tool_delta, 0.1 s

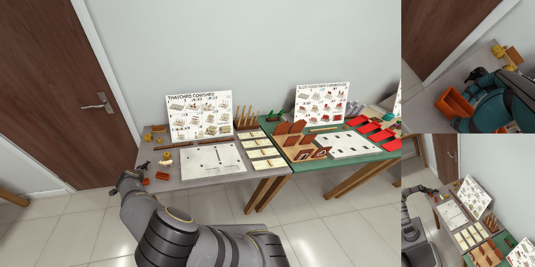R -295 640 342, 0 100 0, -26 0 96, 25, tips 13 21 104, 20 59 105, 5 59 105. Base. Camera 662, 0 68 74, 100 0 0

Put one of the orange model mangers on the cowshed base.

R500500500500500500485t501516496i499491498m500492497
